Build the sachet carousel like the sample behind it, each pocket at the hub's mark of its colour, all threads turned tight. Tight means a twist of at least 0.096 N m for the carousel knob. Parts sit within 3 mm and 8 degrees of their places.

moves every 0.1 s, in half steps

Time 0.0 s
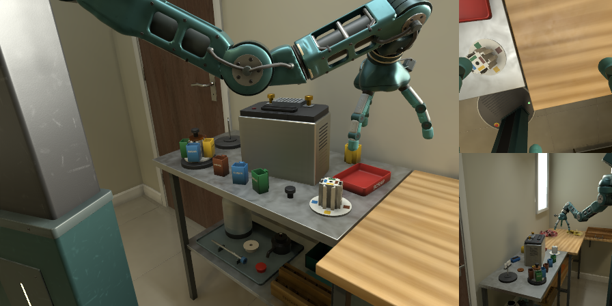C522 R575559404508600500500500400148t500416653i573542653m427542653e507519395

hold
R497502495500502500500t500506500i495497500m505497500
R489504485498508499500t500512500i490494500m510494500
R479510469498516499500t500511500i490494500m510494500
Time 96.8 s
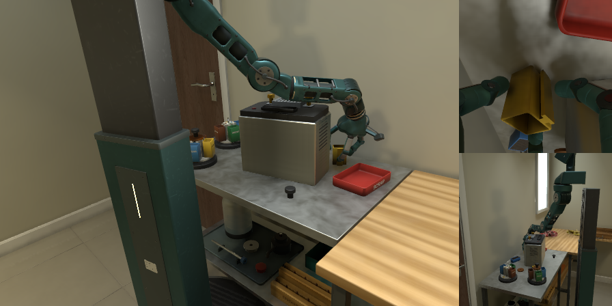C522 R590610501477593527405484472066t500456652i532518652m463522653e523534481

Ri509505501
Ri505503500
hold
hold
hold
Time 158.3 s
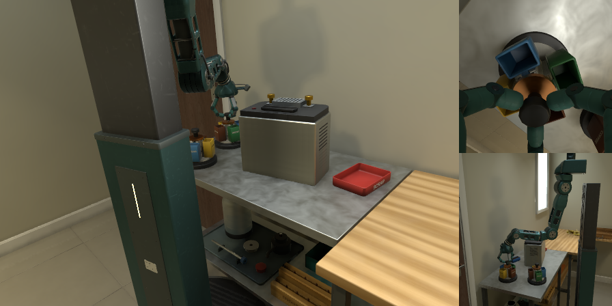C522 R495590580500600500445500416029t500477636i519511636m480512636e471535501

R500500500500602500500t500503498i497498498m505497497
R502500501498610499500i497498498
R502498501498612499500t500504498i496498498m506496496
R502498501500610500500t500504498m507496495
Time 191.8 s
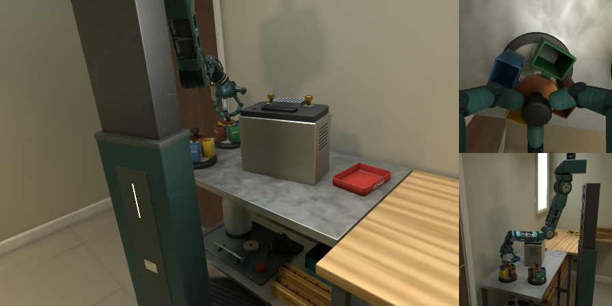C522 R495590580500600500407500463030t500477636i521512636m480512637e470533508

R500500500500530500500t500503500i496498500m499500500
R500502500500542500500t500499500i499500500m501499499
R500502500500550500500t500503497i494496496m507496495
R500500500500552500500t500508494i488493491m514492491
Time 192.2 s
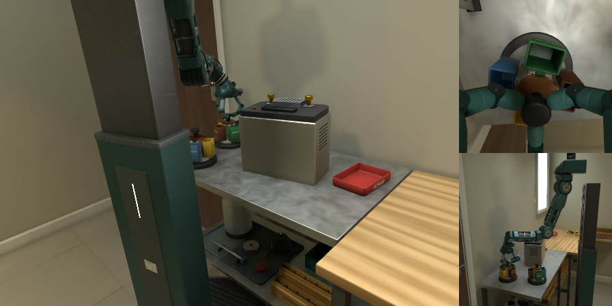C522 R495590580500600500400500491028t500478636i519511636m480511636e470531513

R502500501500552500500t500507495i490494493m512493493
R502498501500550500500t500506497i491495494m510494494
R502498501500550500500t500506497i490494494m511494494
R502498501500552500500t500507496i489494493m512493493
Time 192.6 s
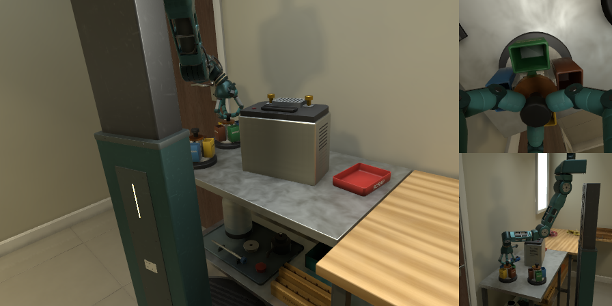C522 R495591580500600500404500528025t500480635i518510635m481511636e471528519

R502498501500552500500i488493492m513492492
R502498501499548502500i489493493m512493492
R503498500499530502500m511493493
R503498500500512500500
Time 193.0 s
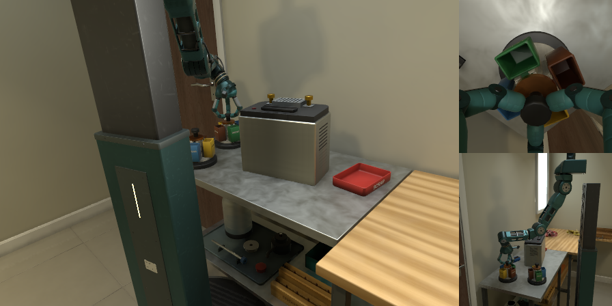C522 R495590580500600500417500556025t500479635i518511635m482510635e472525525

hold
Rt500506496i490494493m510494494
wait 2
Rt500503498i495497497m505497497
Rt500500501i499500500m501500500
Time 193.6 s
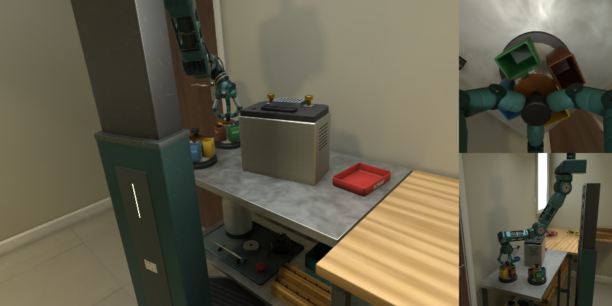C522 R495590580500600500418500557026t500479635i519511636m482511636e472525525

Rt500499500i501500500m499500500
Rt500498500m499501500
Rt500498499i501500499m498501499
R500502500t500497500i501501500m498501500
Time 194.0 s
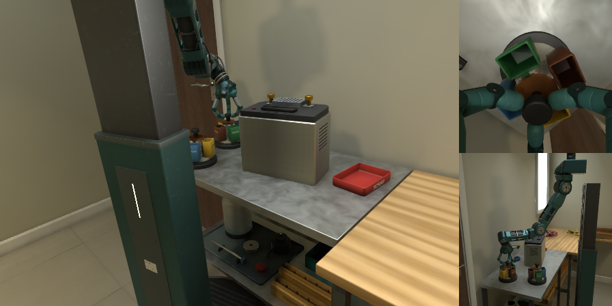C522 R495590580500600500418500557030t500477635i521512636m480512636e472525525

Rt500495500i504502500m496503500
Ri505503501
Rt500497501i503502501
Ri501501500
hold
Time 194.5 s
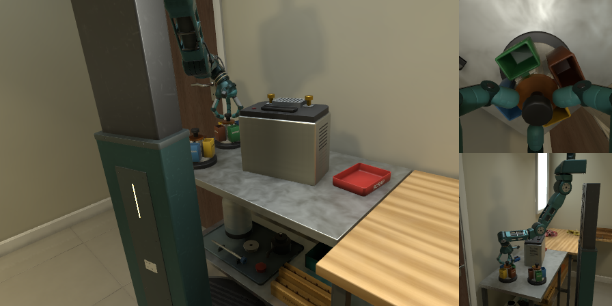C522 R495590580500600500418500557040t500472636i525514636m476514636e472525525

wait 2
R500492500
R500480500
R502466501
R505460504503496500500
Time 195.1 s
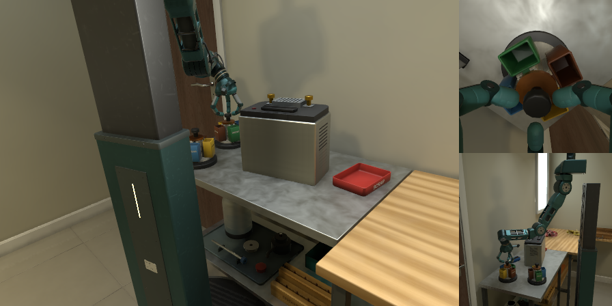C522 R495586581500600500418500557040t500472636i525514636m476514636e472525525

R519464514511488502500
R534474525518480500500
R542484528523476498500
R538490523527478497500
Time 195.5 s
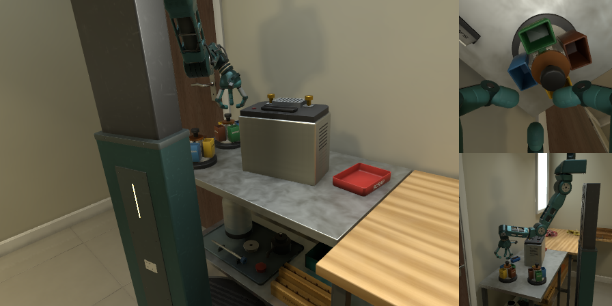C522 R501580585500599512411494546040t500472636i525514636m476514636e474526522

R518484500525488495500
R493474475521498494500
R468472445518510495500
R452476424518518495500
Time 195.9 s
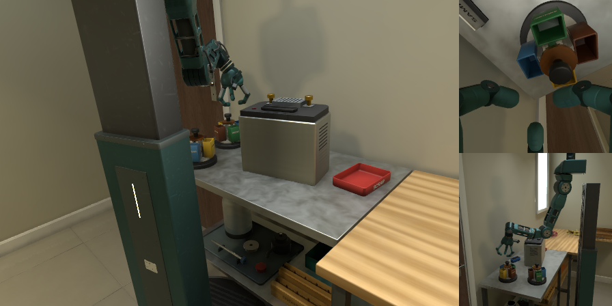C522 R501576581503596528410490542040t500472636i525514636m476514636e472532509

R449484416518520495500
R455492421520520496500
R466498441515516498500
R478498462508510499500
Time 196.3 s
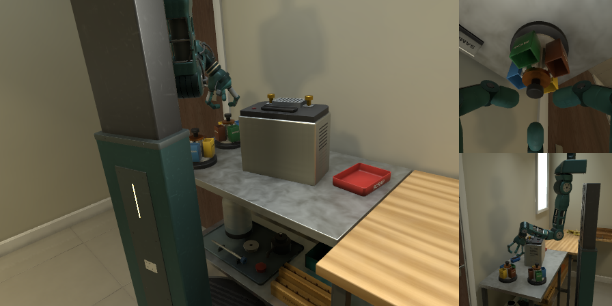C522 R491573566511591540416487553040t500472636i525514636m476514636e467537489

R489498485
R497500497
hold
hold
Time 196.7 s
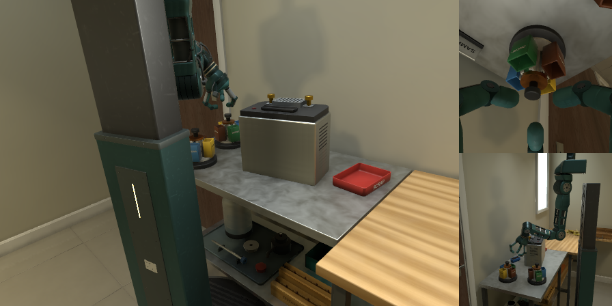C522 R490573564511591541417486554040t500472636i525514636m476514636e467537486

hold
hold
hold
hold
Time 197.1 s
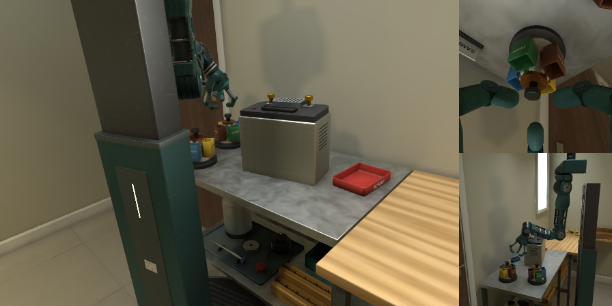C522 R490573563511591541417486554040t500472636i525514636m476514636e467537486

hold
hold
hold
hold
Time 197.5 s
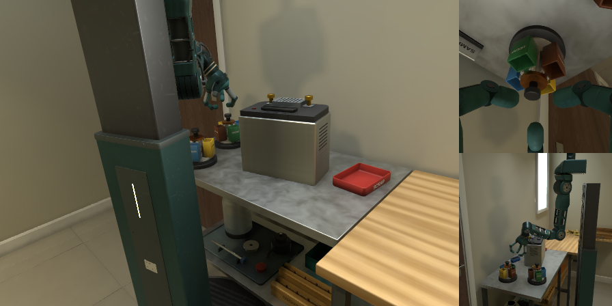C522 R490573564511591541417486554040t500472636i525514636m476514636e467537486

hold
hold
hold
hold
